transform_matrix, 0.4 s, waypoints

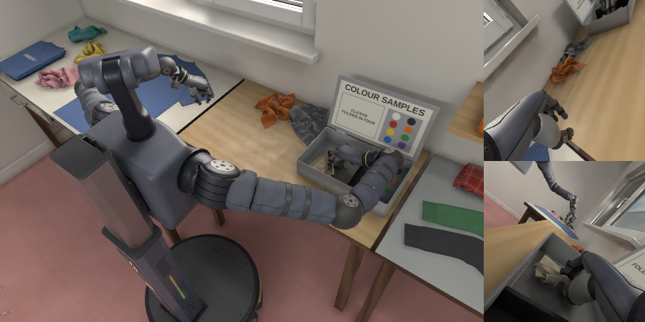R 523 -341 30, 2 42 -91, 4 91 42, 0, tips 16 44 122, 24 57 125, 5 55 124, -10 43 56, -22 42 51. L 499 272 102, 1 -1 -100, -76 65 -2, 9, tips 15 -30 124, 15 -64 125, 6 -44 74, -10 -40 66, -21 -39 59. Base. Camera -259 -649 1006, 47 47 -75, 61 -79 -11
right matrix: -0.999 0.040 0.019 0.523 0.044 0.905 0.423 -0.341 -0.001 0.423 -0.906 0.030; gripper: 0.000; thumb: 0.016 0.044 0.122; index: 0.024 0.057 0.125; middle: 0.005 0.055 0.124; ring: -0.010 0.043 0.056; little: -0.022 0.042 0.051
left matrix: -0.645 -0.764 0.011 0.499 -0.764 0.645 -0.013 0.272 0.003 -0.016 -1.000 0.102; gripper: 0.009; thumb: 0.015 -0.030 0.124; index: 0.015 -0.064 0.125; middle: 0.006 -0.044 0.074; ring: -0.010 -0.040 0.066; little: -0.021 -0.039 0.059
base: 0.000 0.000 0.000

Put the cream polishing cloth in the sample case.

right matrix: -0.999 0.041 0.015 0.523 0.044 0.930 0.366 -0.344 0.001 0.366 -0.931 0.030; thumb: 0.018 0.063 0.113; index: 0.021 0.044 0.120; middle: 0.005 0.045 0.119; ring: -0.011 0.042 0.056; little: -0.021 0.041 0.051
base: 0.000 0.000 -0.001
